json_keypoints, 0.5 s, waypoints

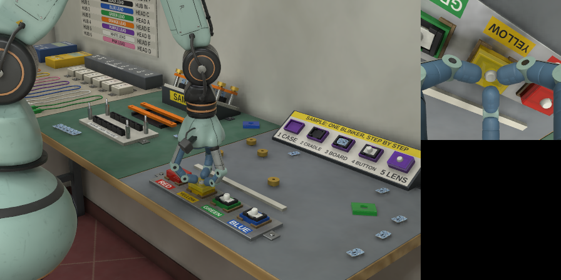R 290 -158 830, 0 0 -100, -3 100 0, 17, tips 0 -19 131, 13 8 131, -14 8 131. Base. Camera -369 -965 1327, 60 71 -36, 76 -65 0
{"arm": {"points": [290.3, -157.8, 949.6, 290.3, -176.7, 829.7, 289.2, -139.4, 829.6], "thumb": [0.0, -18.7, 131.4], "index": [13.3, 7.6, 130.8], "middle": [-13.8, 7.9, 130.7]}, "base": [0.0, 0.0, 0.000]}

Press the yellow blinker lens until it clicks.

{"arm": {"points": [290.3, -158.1, 938.3, 290.4, -179.1, 818.3, 289.2, -137.4, 818.3], "thumb": [0.0, -18.6, 133.7], "index": [16.5, 9.8, 133.5], "middle": [-16.4, 9.9, 133.5]}}
